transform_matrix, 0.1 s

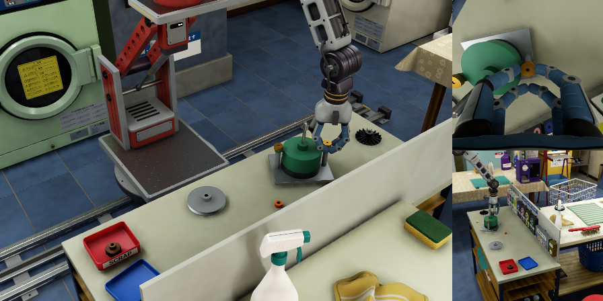R 826 78 97, 0 0 -100, 63 78 0, 21, tips 19 -18 147, 18 19 146, -18 7 143, -18 -6 142. Base. Camera 1548 -766 911, -65 45 -61, 57 82 0
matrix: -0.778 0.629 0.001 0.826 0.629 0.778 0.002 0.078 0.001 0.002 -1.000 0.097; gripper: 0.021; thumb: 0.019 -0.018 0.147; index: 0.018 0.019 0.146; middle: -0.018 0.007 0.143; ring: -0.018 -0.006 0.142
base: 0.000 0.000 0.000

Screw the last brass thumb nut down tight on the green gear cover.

matrix: -0.665 0.747 0.001 0.825 0.747 0.665 0.002 0.076 0.001 0.002 -1.000 0.097; middle: -0.018 0.007 0.142
